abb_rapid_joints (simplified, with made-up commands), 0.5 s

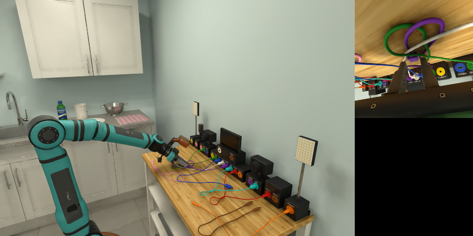R joints -2 -11 127 -59 36 81, 644 -91 889, 61 -48 -63, 61 79 0, 26. Camera -49 -910 1482, 60 76 -27, 78 -62 -3
MoveAbsJ [-1.9,-10.8,127.1,-59.0,35.5,81.0], v10, fine, tool0;
g_MoveTo 25.8;

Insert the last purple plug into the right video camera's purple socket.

MoveAbsJ [-1.4,-9.7,127.2,-61.0,34.6,83.0], v30, fine, tool0;
